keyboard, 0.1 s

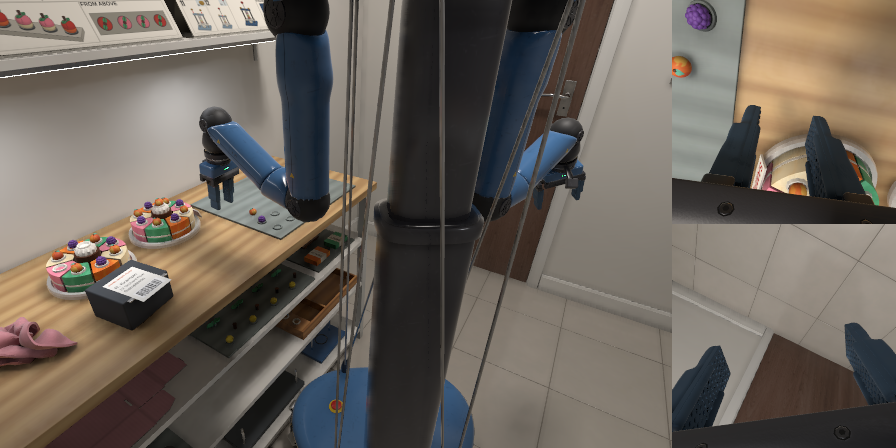R 633 508 1008, 28 93 23, -96 29 -1, 94. L -314 495 968, -9 99 6, -51 0 -86, 38. Base. Camera 603, 0 51 86, 100 0 0

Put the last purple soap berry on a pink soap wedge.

L> d21 f10 w13 k1 l1
